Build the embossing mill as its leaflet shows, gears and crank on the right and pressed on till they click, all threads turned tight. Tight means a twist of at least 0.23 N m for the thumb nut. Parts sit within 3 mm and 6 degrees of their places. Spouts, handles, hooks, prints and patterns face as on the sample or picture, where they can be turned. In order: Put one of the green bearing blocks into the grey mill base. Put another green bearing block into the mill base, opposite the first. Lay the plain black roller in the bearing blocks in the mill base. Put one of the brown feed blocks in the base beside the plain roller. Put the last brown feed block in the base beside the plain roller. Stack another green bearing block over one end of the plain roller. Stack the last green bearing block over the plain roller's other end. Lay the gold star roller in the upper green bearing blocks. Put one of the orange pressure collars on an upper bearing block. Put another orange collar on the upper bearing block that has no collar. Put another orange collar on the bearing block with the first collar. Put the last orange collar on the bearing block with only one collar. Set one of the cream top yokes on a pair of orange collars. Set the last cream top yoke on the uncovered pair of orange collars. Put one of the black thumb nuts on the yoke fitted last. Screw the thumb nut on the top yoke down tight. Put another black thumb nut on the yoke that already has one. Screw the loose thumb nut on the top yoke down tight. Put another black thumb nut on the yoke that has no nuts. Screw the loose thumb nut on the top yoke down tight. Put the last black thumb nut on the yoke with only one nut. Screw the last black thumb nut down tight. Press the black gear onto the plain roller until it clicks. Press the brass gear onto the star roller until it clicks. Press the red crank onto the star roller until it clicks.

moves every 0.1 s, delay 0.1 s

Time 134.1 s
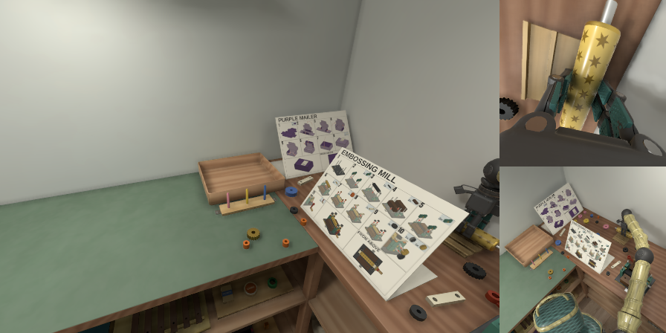C528 R696639394502600500594498535045e649564284

R490472479
R486471471
R482470463
R479471458
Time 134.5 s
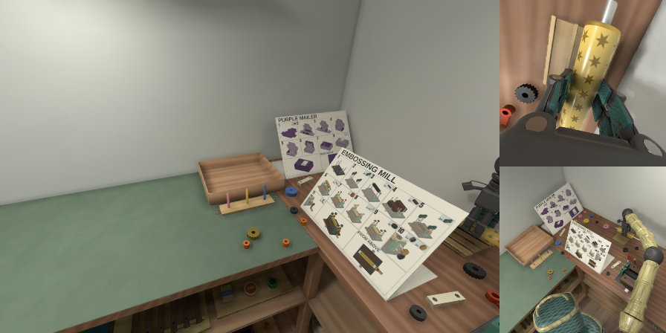C528 R691627382503600501594497535045e658550267

R478471455
R478472454
R477473454
R477474454
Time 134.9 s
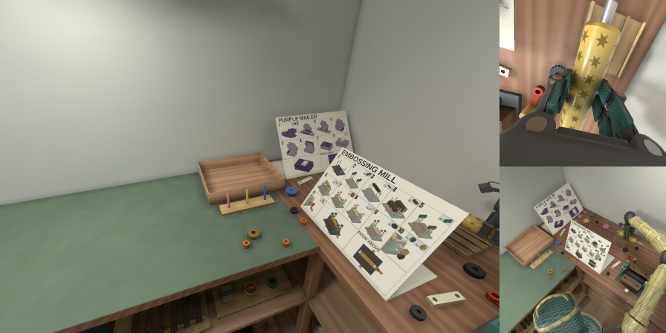C528 R683618365503600501594497535045e663540250

R477475454499500501500
R477476453
R477477453499500502500
R477476453
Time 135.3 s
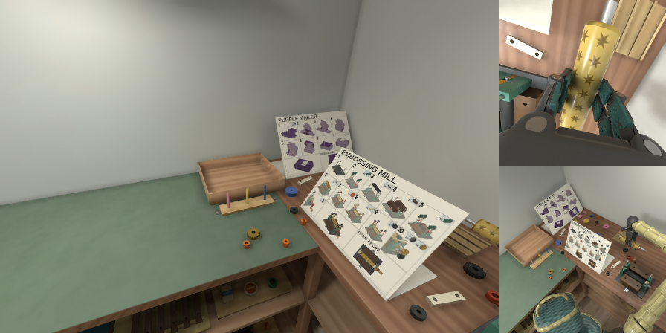C528 R672608343502600501594498535045e668532223

R477475454
R476475454
R476477453
R476481452
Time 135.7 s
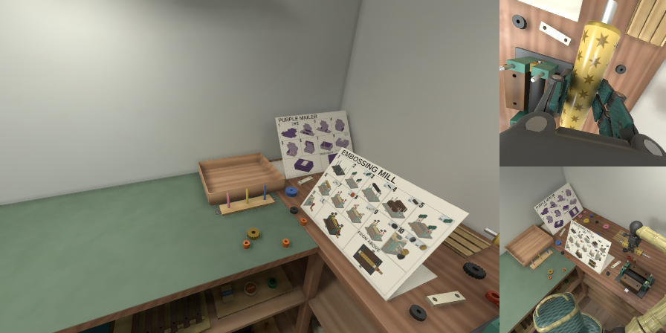C528 R663600325501600501594499535045e669530208

R477485452
R477490452499500501500
R476499452
R477509454
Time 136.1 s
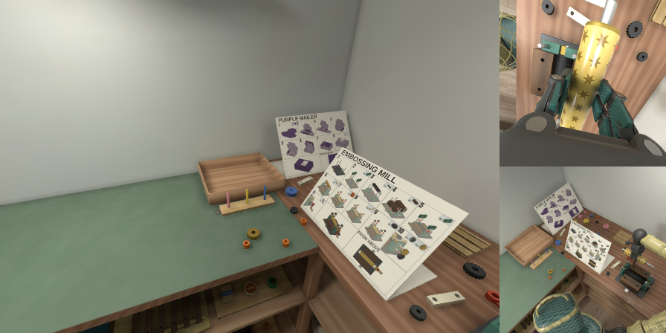C528 R654595304501600501594499535045e669532187

R481520461
R486527470
R491529482
R494525490
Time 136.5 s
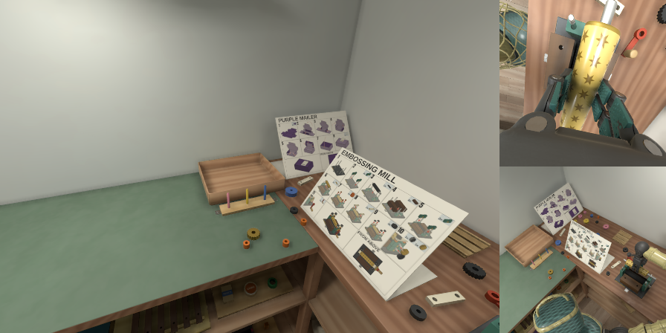C528 R646605289500600501594499535045e670541172

R496517496
R498509499
R499502500
hold
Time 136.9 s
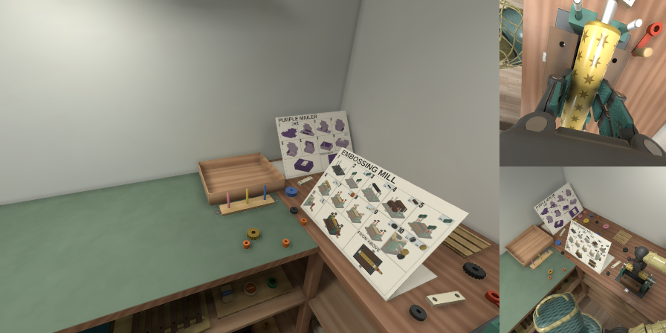C528 R646613288500600500594500535045e671545170

R499497500
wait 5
R499499500
R498501499499500500500
R498502499
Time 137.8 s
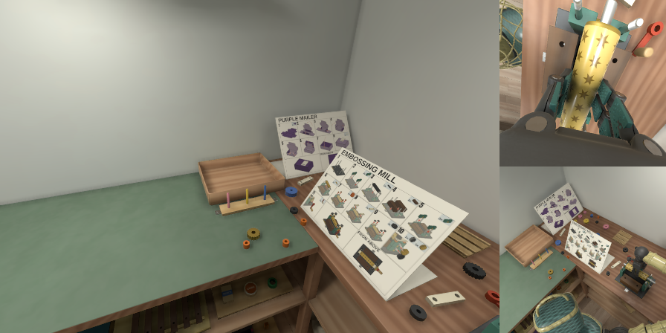C528 R645613287500600500594500535045e671545171

R498502500
R499503500
R499503500
R499503500
